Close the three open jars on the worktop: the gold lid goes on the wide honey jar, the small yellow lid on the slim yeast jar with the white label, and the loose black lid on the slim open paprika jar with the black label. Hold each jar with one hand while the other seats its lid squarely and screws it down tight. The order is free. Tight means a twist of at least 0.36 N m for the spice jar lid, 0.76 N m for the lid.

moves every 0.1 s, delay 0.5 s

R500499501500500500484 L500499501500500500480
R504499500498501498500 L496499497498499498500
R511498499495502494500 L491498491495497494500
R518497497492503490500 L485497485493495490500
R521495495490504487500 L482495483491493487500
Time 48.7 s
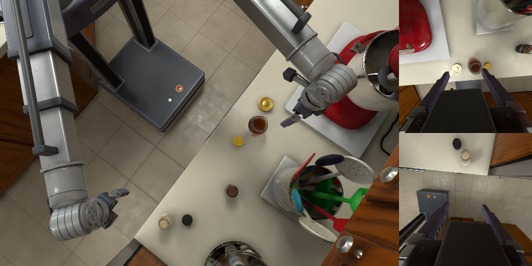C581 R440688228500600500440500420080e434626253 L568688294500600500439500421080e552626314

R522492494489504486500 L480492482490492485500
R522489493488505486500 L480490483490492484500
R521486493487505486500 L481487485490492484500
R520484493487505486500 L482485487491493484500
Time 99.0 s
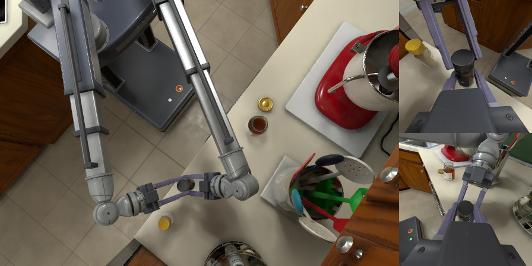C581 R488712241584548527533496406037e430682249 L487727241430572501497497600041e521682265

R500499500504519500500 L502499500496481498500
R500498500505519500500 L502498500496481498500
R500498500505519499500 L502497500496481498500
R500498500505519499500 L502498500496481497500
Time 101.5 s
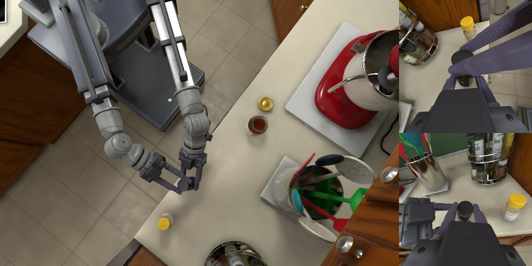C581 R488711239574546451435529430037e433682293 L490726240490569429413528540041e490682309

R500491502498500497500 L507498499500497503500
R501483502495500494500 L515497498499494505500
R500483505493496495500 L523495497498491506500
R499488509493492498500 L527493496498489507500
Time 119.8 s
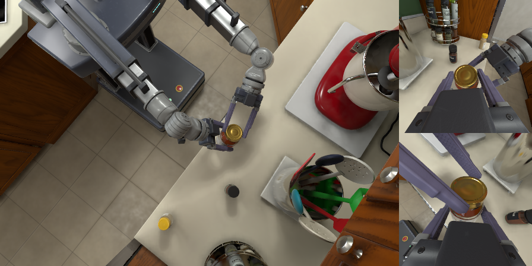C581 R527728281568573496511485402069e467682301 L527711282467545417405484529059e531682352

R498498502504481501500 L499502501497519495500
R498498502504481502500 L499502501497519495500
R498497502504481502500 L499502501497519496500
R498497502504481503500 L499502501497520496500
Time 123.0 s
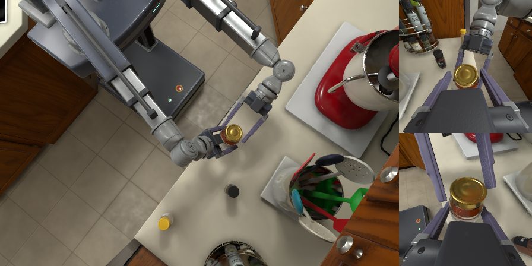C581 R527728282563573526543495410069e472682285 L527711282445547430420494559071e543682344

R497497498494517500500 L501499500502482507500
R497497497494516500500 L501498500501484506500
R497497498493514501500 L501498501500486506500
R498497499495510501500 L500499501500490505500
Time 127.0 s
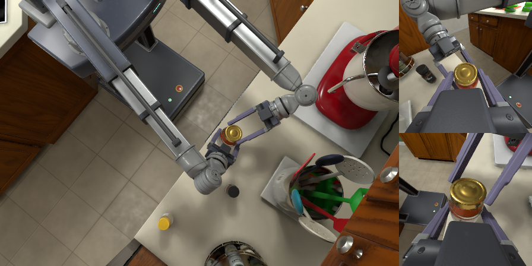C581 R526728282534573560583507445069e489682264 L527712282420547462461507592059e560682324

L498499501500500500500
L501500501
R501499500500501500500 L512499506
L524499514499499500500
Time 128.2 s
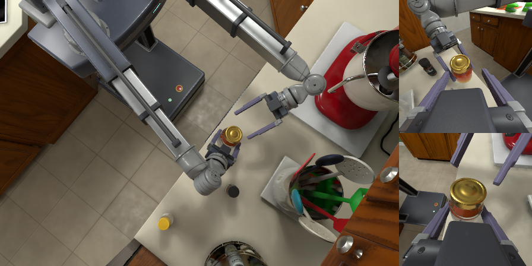C581 R526728281535572559582507443069e488682264 L534711291422546459456506590080e564682334

R523492512501520496500 L493498520500493501500
R522492510501520496500 L493498519500493501500
R520492509500520496500 L493498518500494501500
R519492508500520496500 L495499517500494501500
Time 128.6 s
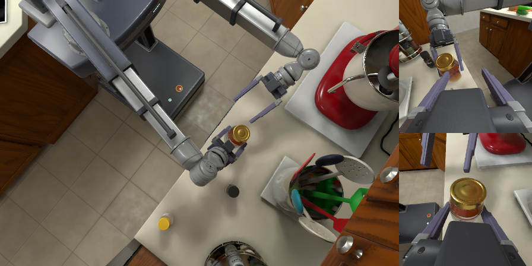C581 R534726283552569550565506425069e485682271 L535711303428546448443504582080e560682351

R517492507500520496500 L497499517500494501500
R515492506499520496500 L498499517500494501500
R512492506499520496500 L499498516500495501500
R509492505499520496500 L501498516500495501500
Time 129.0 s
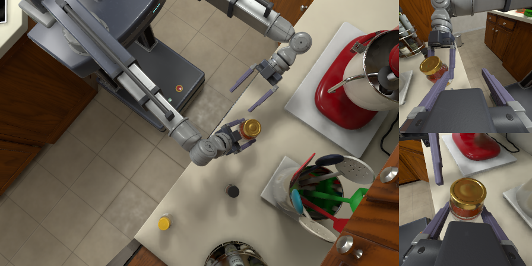C581 R543723288567566534542504409069e484682284 L533710311433545441435503576080e554682363

R507492504499519497500 L502499515500495501500
R504493504499517497500 L501499513500496501500
R502493503499514497500 L500499511500497500500
R500494503499511498500 L499499508500497500500
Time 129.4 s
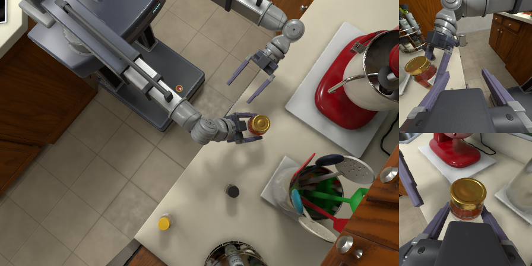C581 R551721290577562514516502401069e484682298 L531710317438544435429502570080e549682372

R500496501499506499500 L499499505
hold
hold
hold
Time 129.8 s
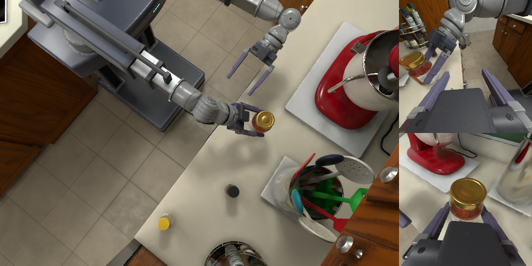C581 R554719292581558492489501401069e483682312 L532710323442544432424501565080e547682379

hold
hold
hold
L499499500
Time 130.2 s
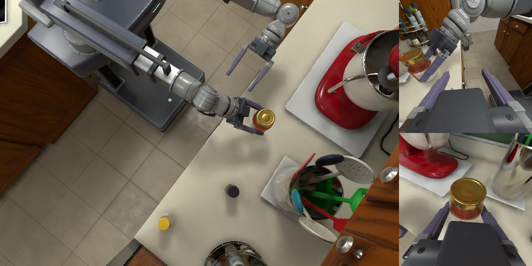C581 R554718293581557483479500402069e483682317 L532710325444544430422501563080e545682382

hold
hold
hold
R498501500 L499501500
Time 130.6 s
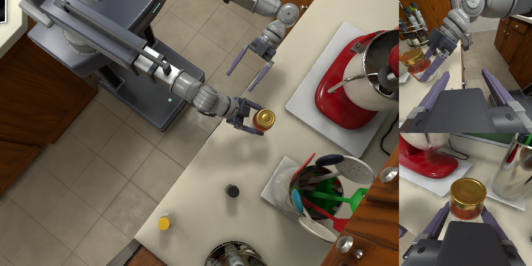C581 R554718293581557483479500402069e483682317 L532710325444544430422501563080e546682382

R498507500e499509501 L499508500e501509499
R499515500e499517501 L500516500e501517499
R500523501e501522501 L500524500e500522499
R500528501e502524500 L500528500e500524498
R499529500e502524500 L499529500e499524498
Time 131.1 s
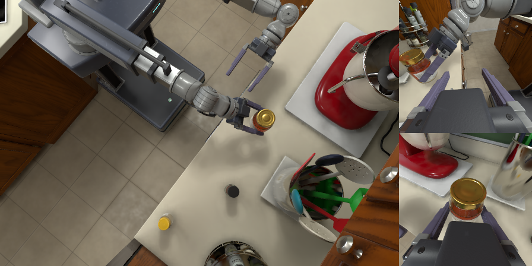C581 R554718293581557483479500402069e483682317 L532710325444544430422501563080e545682382

R499526500e501524500 L499527501e500524499
R499523500e499523501 L499524501e500523500
R499518501e497524502 L500519501e502524501
Re498514501 L500510500e502514500
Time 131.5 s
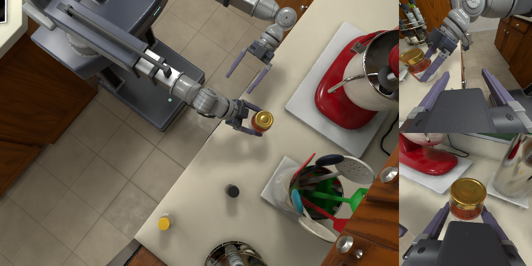C581 R554722293581557483479500402069e483688317 L532714325444544430422501563080e545688382

Le501505500
R499500500
hold
hold
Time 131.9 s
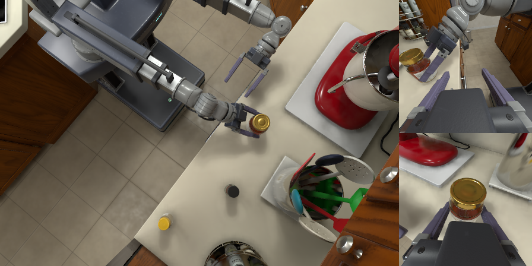C581 R554734293580558483479500402069e483698317 L532726325444545431422501563080e545698382

R499498500500500500500 L500499500
hold
hold
hold
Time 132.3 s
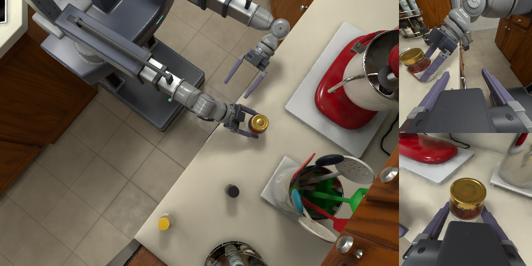C581 R554736293581556483479500402069e483701317 L532729325444544430422501563080e545701382

R500499500500500500511
hold
L499499500
hold
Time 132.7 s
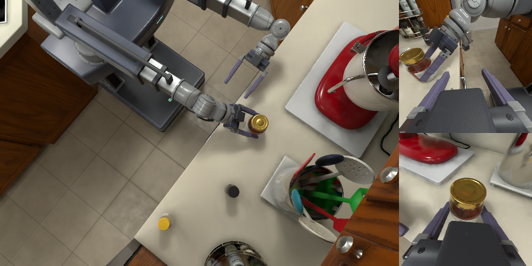C581 R554736293581556483480500402069e482701317 L532729325444544430422501563080e546701382

hold
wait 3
R497500501
R487500503
R475499505
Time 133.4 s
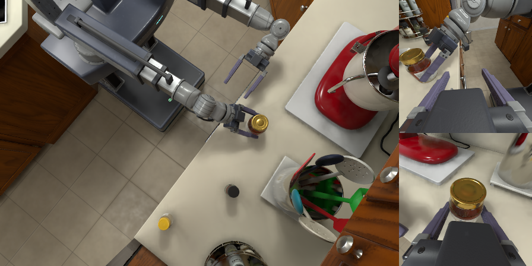C581 R554736293581556483480500402074e482701317 L532729325444544430422501563080e545701382

R465496506500500498500
R462492505499498496500
R465487500499494493500
R469484495499490492500
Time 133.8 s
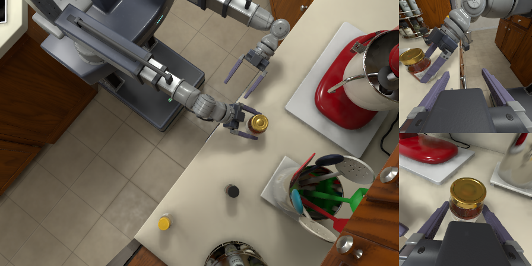C581 R553736293581556483480500402080e482701317 L532729325444544430422501563080e545701382

R475486491499488493500
R480490491499489495500
R484492492500490496500
R488494495500493497500
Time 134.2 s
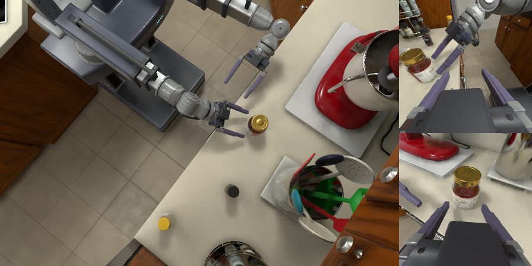C581 R540735295583553484481500402080e470701320 L532729325444544430422501563080e545701382

R494497497500496499500
hold
hold
hold
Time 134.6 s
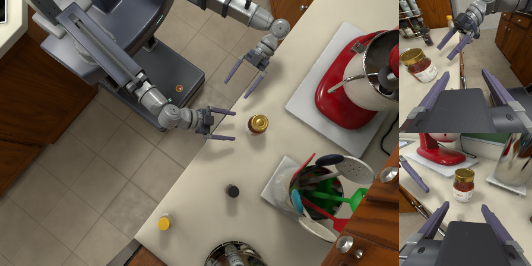C581 R530730292589546496496500400080e458701313 L532729325444544430422501563080e545701382

hold
hold
hold
hold
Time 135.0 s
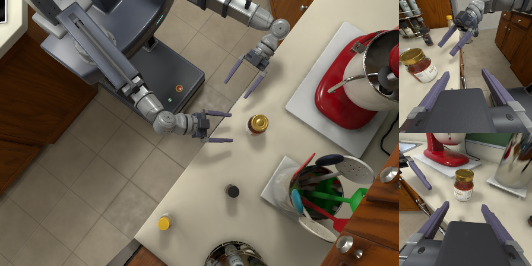C581 R528729290590544501501500400080e455701308 L532729325444544430422501563080e545701382

hold
hold
hold
hold
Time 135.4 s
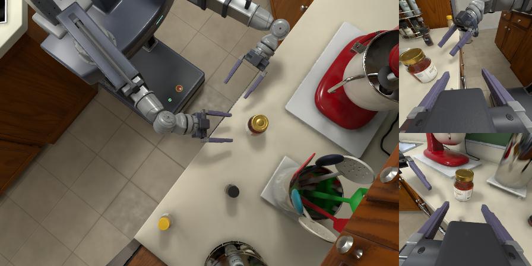C581 R528729290590544501501500400080e455701308 L532729325444544430422501563080e545701382

hold
hold
hold
hold
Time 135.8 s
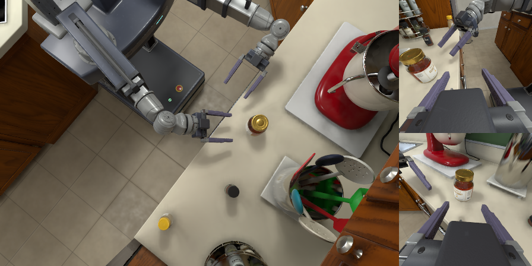C581 R528729290590544501501500400080e455701309 L532729325444544430422501563080e545701382

done
